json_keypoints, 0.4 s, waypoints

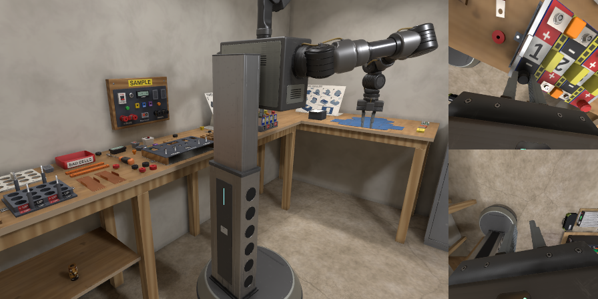R 501 -291 1032, 0 0 -100, 38 -92 0, 27. L 603 471 973, -1 0 -100, 92 40 -1, 23. Base. Camera -880 -801 1321, 63 71 -30, 75 -66 0
{"right": {"points": [501.3, -290.9, 1152.0, 492.2, -269.1, 1032.1, 510.1, -312.4, 1032.0]}, "left": {"points": [603.6, 470.6, 1092.6, 622.2, 479.2, 972.5, 583.1, 462.1, 972.8]}, "base": [0.0, 0.0, 0.000]}

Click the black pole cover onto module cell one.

{"right": {"points": [501.0, -291.0, 1152.1, 492.0, -269.2, 1032.2, 509.8, -312.5, 1032.1]}, "left": {"points": [603.1, 471.9, 1095.4, 627.6, 482.5, 975.4, 578.6, 460.6, 975.4]}}
